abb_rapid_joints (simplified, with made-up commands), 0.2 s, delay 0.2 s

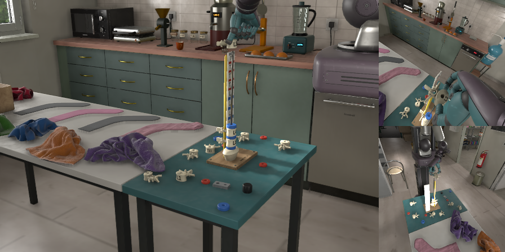R joints -4 11 4 131 111 -42 -27, 438 -70 386, 34 3 -94, 11 -99 1, 19, tips 17 23 107, 17 69 108, 6 45 63, -10 43 56, -22 42 51. Torso joints 793. Base. Camera -64 1127 561, 45 -83 -32, -88 -47 -1
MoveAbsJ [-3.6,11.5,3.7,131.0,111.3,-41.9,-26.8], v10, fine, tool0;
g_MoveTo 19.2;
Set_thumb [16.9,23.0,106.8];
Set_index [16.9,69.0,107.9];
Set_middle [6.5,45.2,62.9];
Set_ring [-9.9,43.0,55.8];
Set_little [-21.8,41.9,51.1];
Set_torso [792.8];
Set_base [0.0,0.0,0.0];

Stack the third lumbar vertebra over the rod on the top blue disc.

MoveAbsJ [-1.7,12.4,2.2,131.0,109.6,-39.2,-26.7], v40, fine, tool0;
g_MoveTo 4.2;
Set_thumb [16.6,30.8,103.8];
Set_index [18.1,60.0,104.2];
Set_middle [6.5,44.9,62.8];
Set_ring [-10.2,42.4,55.8];
Set_little [-21.0,41.1,51.0];
